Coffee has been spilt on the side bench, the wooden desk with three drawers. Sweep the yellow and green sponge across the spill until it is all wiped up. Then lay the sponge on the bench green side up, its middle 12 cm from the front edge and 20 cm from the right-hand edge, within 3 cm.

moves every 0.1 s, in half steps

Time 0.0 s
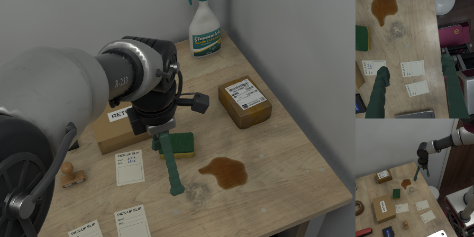C550 R482657354500600499534499406096e453549281

R498500498500500500488
R496504510500502500500
R497512528500506500500
R499524552500510500500
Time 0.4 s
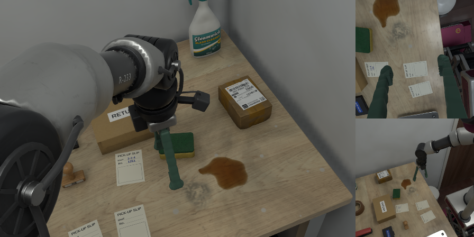C550 R482659358499600499531499405084e454550283

R500534574500512500500
R498542588502514498500
R499546598502518498500
R499548600502518500500
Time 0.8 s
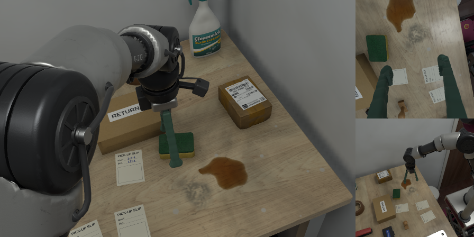C550 R483668378500600499520499402084e457558301

R499550602502518500500
R499554600504518500500
R499558596504520500500
R500566580504518498500
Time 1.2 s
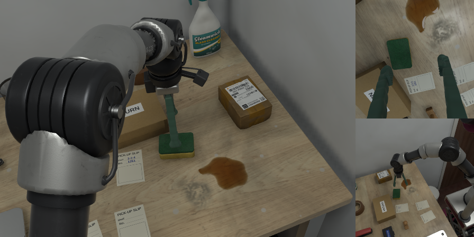C550 R483680399499600499506499400084e459573321

R499574560502514498500
R498568536502512500500
R497548514504508500500
R498526502
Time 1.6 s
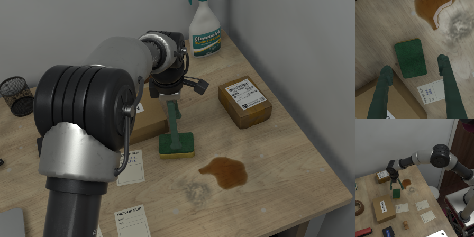C550 R483693405500600499499499400084e460585331

R496510498
hold
hold
hold
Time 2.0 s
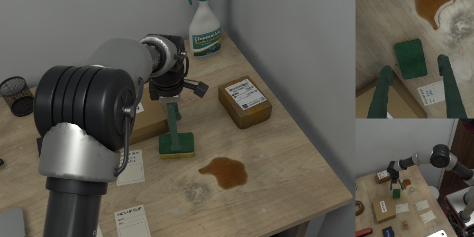C550 R483694405500600500499500400084e460585331

hold
hold
R496498498
hold
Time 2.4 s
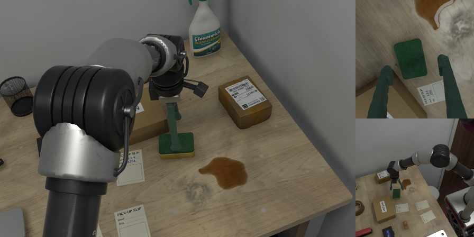C550 R483694405500600500499500400084e460585331

R496498498
R496498498
hold
R496502498
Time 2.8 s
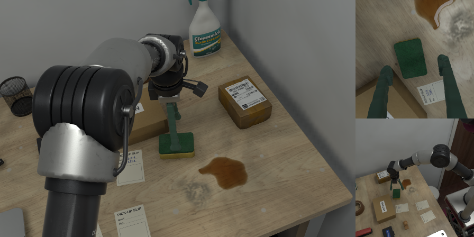C550 R483694405500600500499500400084e460585330

R496514500
R496528500
R498538502
R498544502
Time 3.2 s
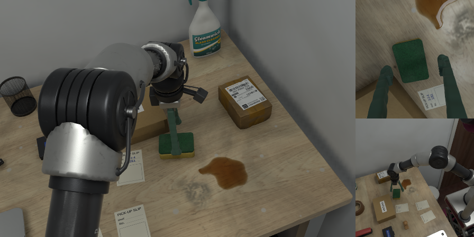C550 R483701406500600500499500400084e460588332

R496546504500498500500
R496544504
R496536502
R498526500
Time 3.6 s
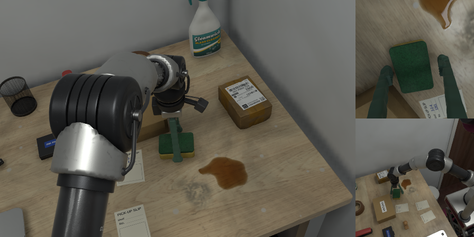C550 R483710407500600500499500400084e461593336

hold
R498502498
hold
hold
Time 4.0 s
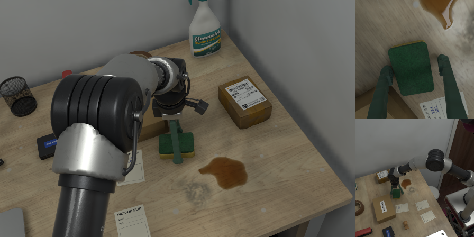C550 R483711407500600500499500400084e461594336

R496500500500500498460
R496500498500500498460
R496498498500500500462
R498498498
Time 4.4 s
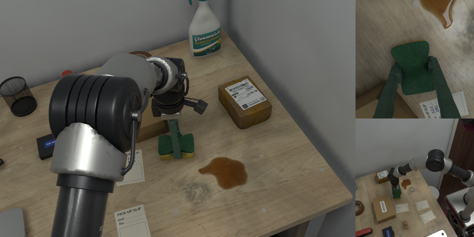C550 R483710407500600500499500400043e460594336

hold
R498502498
R498498498500498500500
R502484494500492500500
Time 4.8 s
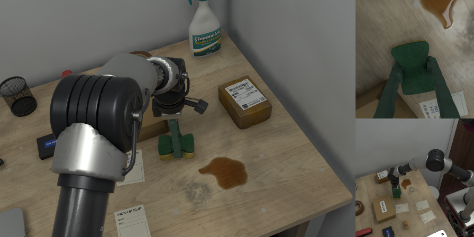C550 R483710407500600500501500400042e461594336

R508470492500484498500
R513466485500474498500
R519472479498466500500
R525482479498464500500
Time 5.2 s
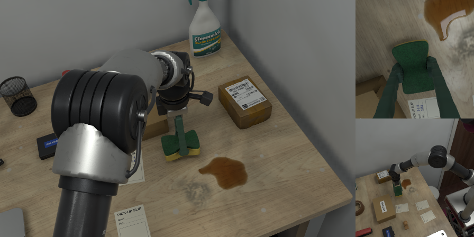C550 R487704404500600500522500402042e463589333

R525490479500464500500
R523498477500464500500
R523504477500462498500
R523514479498462498500
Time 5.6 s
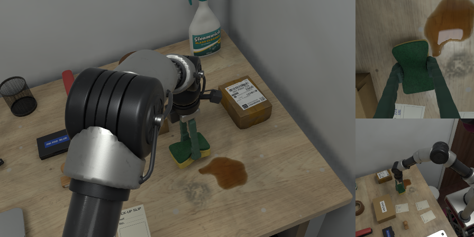C550 R492704399501600500548500412042e469587329

R523524481498466500500
R515530485500474500500
R508528490500484500500
R500516494500494500500
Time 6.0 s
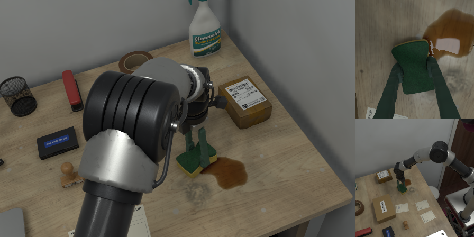C550 R496710397500600500562500421042e474589329

R498504498
hold
hold
R500500496
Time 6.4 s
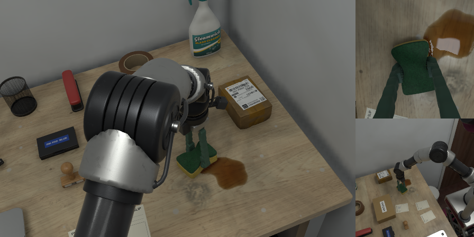C550 R496710397500600500562500421042e474589329

R509502484
R521502469
R532502454
R538502448
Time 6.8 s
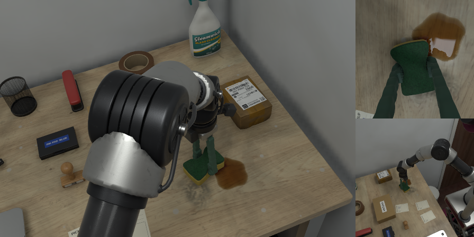C550 R501710390500600500562500421042e477587326

R539502446
R537502446
R539502446
R540502448
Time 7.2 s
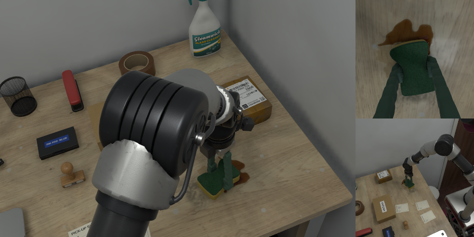C550 R510711379500600500562500421042e482583320

R539502446
R542502452
R549502472
R556502497
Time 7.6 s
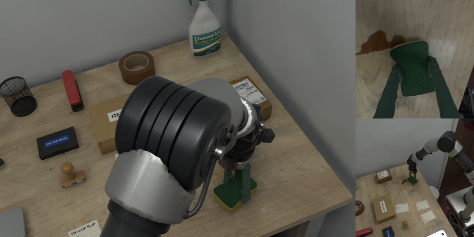C550 R520711371500600500562500421042e488581315

R555502521
R548502538500500498500
R524502551
R499502558
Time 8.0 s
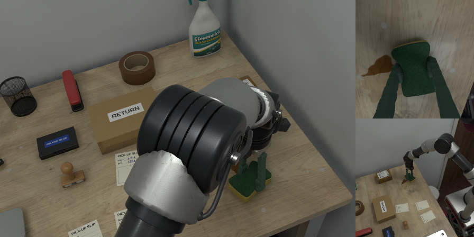C550 R528711379500600500562500421042e492588318

R475502559
R459502558
R453502556
R453504556
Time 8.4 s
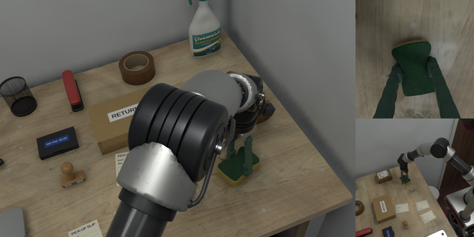C550 R521711391501600499562499421042e488593325

R451504554
R451502556
R451504554
R452504552
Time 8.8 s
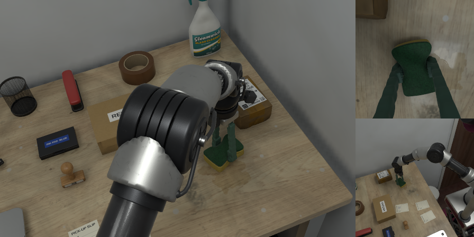C550 R512711402501600499562499421042e483598331

R458504542
R467502532
R479504517
hold
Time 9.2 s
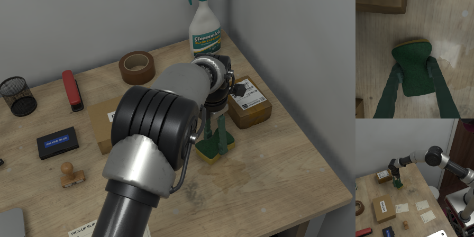C550 R508712407501600499562499421042e479602335

R492502502
hold
R492498502
R496484498
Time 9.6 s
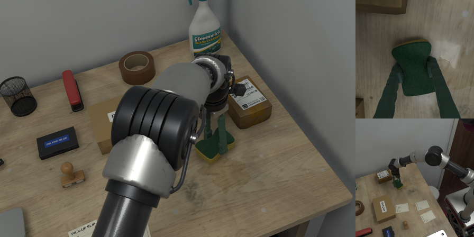C550 R508711407501600500562499421042e479602335

R501470488
R516460467502500502500
R534462448
R549476432
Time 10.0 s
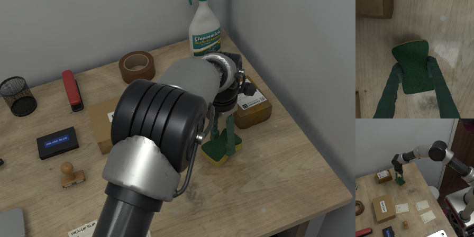C550 R514704399500600501562501421042e482594329

R554492421
R556498419
R554502421
R549512430
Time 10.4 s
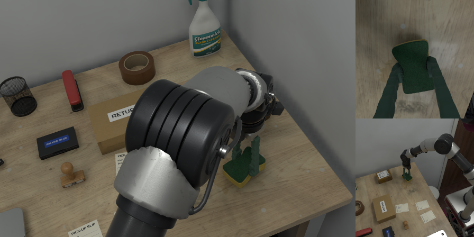C550 R526704382500600501562501421042e489586319

R539524440
R524528463
R509524482
R500514492
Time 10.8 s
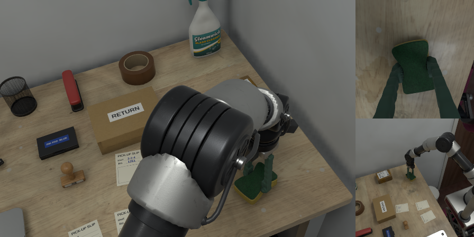C550 R531710376499600501562501422042e494586316

hold
R498500498
hold
R498500500500500500540
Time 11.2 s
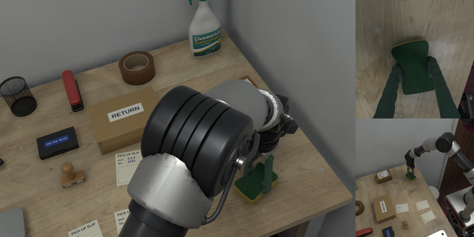C550 R531710376499600501562501421042e494586316

R498500498500500500540
R498500498500500500540
R496498498500500500538
hold
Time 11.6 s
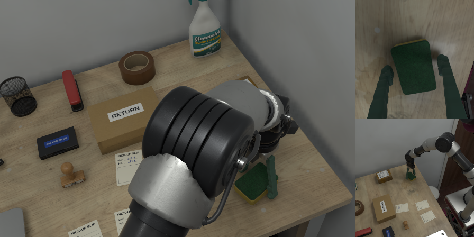C550 R531710375499600501562501421087e494587316

hold
R498498500
hold
R496496498
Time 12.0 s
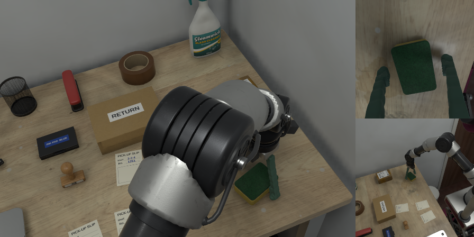C550 R531710375499600501562501421096e494587316

R496482498
R496464498
R496442496
R494428492
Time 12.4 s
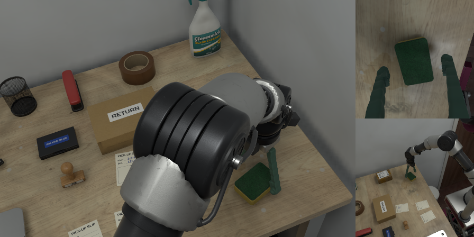C550 R531701375499600501562501421096e492583314

R487420485498500498500
R481420477
R475428471
R476438469
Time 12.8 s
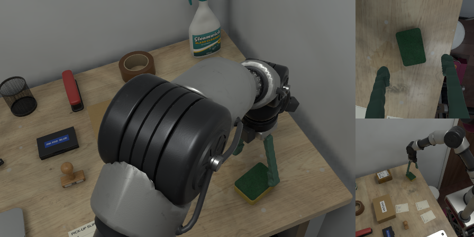C550 R527685370500600500562500421096e486572306

R483456475
R487472485
R492486492
hold
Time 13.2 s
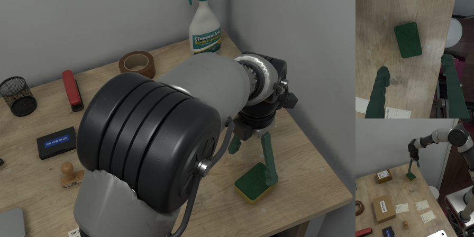C550 R525680367500600500562500421096e483567302

hold
hold
hold
hold
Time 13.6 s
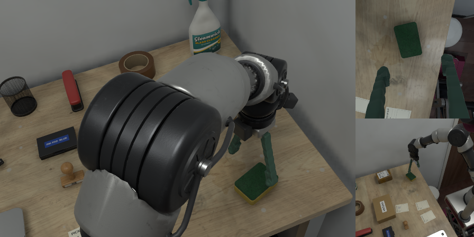C550 R525680367500600500562500421096e483567302

hold
hold
hold
hold
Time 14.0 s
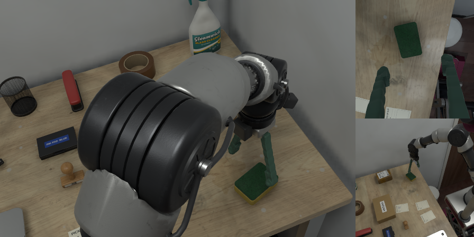C550 R525680367500600500562500421096e483567302

hold
hold
hold
hold
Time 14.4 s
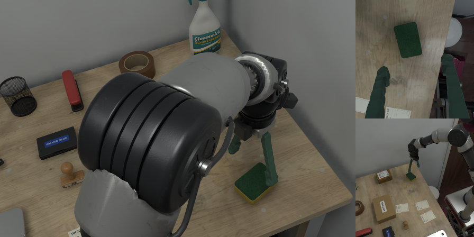C550 R525680367500600500562500421096e483567302

hold
hold
hold
hold
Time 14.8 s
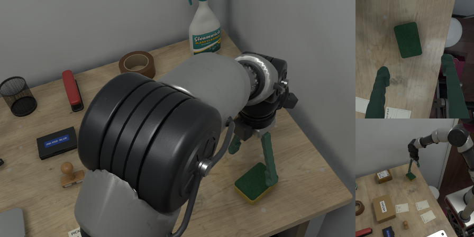C550 R525680367500600500562500421096e483567302

done
